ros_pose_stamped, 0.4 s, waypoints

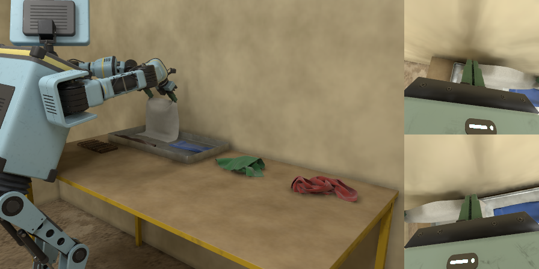R 764 -54 1023, 65 1 -76, 1 -100 0, 3. L 763 133 1024, 64 0 -77, 1 -100 0, 2. Base. Camera -667 -1492 1366, 73 63 -26, 66 -75 1
right_pose: {position: {x: 0.7640, y: -0.0543, z: 1.0232}, orientation: {x: -0.938, y: -0.005, z: -0.345, w: 0.002}}
right_gripper: {position: 0.0027}
left_pose: {position: {x: 0.7627, y: 0.1331, z: 1.0242}, orientation: {x: 0.940, y: 0.004, z: 0.341, w: 0.000}}
left_gripper: {position: 0.0020}
base: {forward: 0.0000, left: 0.0000, turn_left: 0.000}

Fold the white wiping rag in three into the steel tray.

right_pose: {position: {x: 0.7765, y: -0.0542, z: 0.9975}, orientation: {x: -0.929, y: -0.003, z: -0.369, w: -0.002}}
right_gripper: {position: 0.0051}
left_pose: {position: {x: 0.7746, y: 0.1354, z: 0.9976}, orientation: {x: 0.931, y: 0.004, z: 0.365, w: 0.000}}
left_gripper: {position: 0.0000}
